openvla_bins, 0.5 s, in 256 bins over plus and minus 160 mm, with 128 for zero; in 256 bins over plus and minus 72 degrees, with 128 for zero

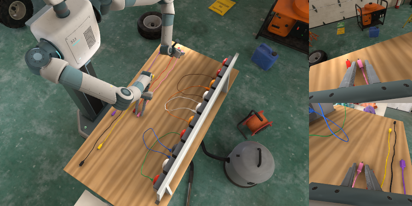R -105 71 1576, -20 93 32, -96 -25 15, 32. L 211 -399 1814, 51 -13 85, 71 62 -34, 32. Base. Camera 1446, -2 -46 -89

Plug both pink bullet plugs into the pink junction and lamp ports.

130 125 122 128 127 127 0 129 127 122 128 128 129 0 128 128 128
